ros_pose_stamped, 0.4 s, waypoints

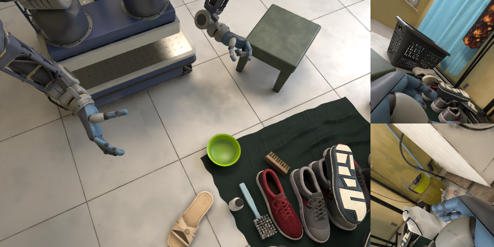R 638 -94 439, 56 82 5, 77 -51 -37, 81, tips 13 -10 103, 18 89 104, 3 90 105, -11 90 102. L 477 383 286, 94 -34 -8, -34 -94 4, 26, tips 13 -12 105, 13 -65 106, 5 -37 61, -8 -34 54. Camera 912 -46 1015, -36 17 -92, 42 91 0
right_pose: {position: {x: 0.6384, y: -0.0942, z: 0.4389}, orientation: {x: -0.660, y: -0.199, z: -0.565, w: 0.454}}
right_gripper: {position: 0.0806}
right_thumb: {thumb_x: 0.0125, thumb_y: -0.0103, thumb_z: 0.1033}
right_index: {index_x: 0.0178, index_y: 0.0890, index_z: 0.1043}
right_middle: {middle_x: 0.0033, middle_y: 0.0896, middle_z: 0.1053}
right_ring: {ring_x: -0.0106, ring_y: 0.0899, ring_z: 0.1022}
left_pose: {position: {x: 0.4772, y: 0.3829, z: 0.2855}, orientation: {x: 0.725, y: -0.113, z: 0.667, w: 0.132}}
left_gripper: {position: 0.0262}
left_thumb: {thumb_x: 0.0132, thumb_y: -0.0120, thumb_z: 0.1045}
left_index: {index_x: 0.0133, index_y: -0.0650, index_z: 0.1056}
left_middle: {middle_x: 0.0052, middle_y: -0.0367, middle_z: 0.0614}
left_ring: {ring_x: -0.0083, ring_y: -0.0339, ring_z: 0.0545}

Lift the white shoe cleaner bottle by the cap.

right_pose: {position: {x: 0.6384, y: -0.0943, z: 0.4388}, orientation: {x: -0.660, y: -0.199, z: -0.565, w: 0.454}}
left_pose: {position: {x: 0.6151, y: 0.3336, z: 0.2543}, orientation: {x: 0.773, y: -0.190, z: 0.587, w: 0.147}}
left_gripper: {position: 0.0347}
left_thumb: {thumb_x: 0.0122, thumb_y: -0.0070, thumb_z: 0.1045}
left_index: {index_x: 0.0123, index_y: -0.0720, index_z: 0.1056}
left_middle: {middle_x: 0.0052, middle_y: -0.0367, middle_z: 0.0624}
left_ring: {ring_x: -0.0083, ring_y: -0.0340, ring_z: 0.0555}
